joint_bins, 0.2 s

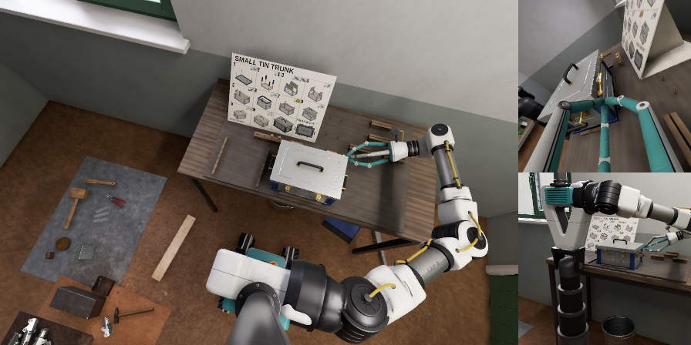R joints 65 51 -67 66 141 -91 59, 554 -211 118, -24 89 -39, 50 -23 -83, 0, tips 0 -4 200, 5 3 200, -5 3 200. Torso joints 401. Base. Camera 44 6 1050, 34 11 -93, 29 -96 -1

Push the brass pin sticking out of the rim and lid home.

128 128 128 129 128 129 129 0 128 128 128 128 128 128 128 128 128 128 128 128 128
